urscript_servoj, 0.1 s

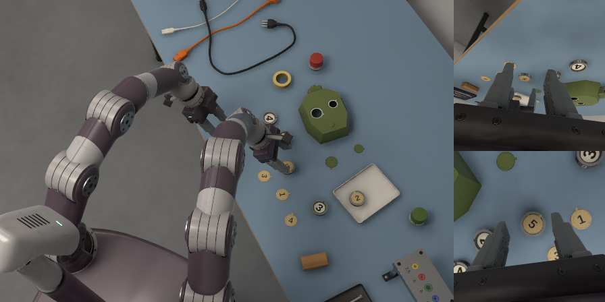R joints -15 49 26 68 -44 46 -57, 550 -177 67, 13 -48 -86, -97 -26 0, 59. L joints -6 47 23 63 39 53 -111, 552 24 121, -3 -50 -86, 100 -3 -2, 43. Torso joints 719. Camera -132 -439 1692, 36 24 -90, 40 -91 -8
servoj([-0.2553, 0.8482, 0.4545, 1.1869, -0.7724, 0.8050, -0.9882]) # right
rq_move(94) # right
servoj([-0.1071, 0.8175, 0.4025, 1.0912, 0.6769, 0.9282, -1.9320]) # left
rq_move(138) # left
set_torso([0.719])

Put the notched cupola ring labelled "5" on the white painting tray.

servoj([-0.2604, 0.8926, 0.4605, 1.1584, -0.7826, 0.7856, -0.9659]) # right
servoj([-0.1069, 0.8166, 0.4030, 1.0920, 0.6777, 0.9281, -1.9332]) # left
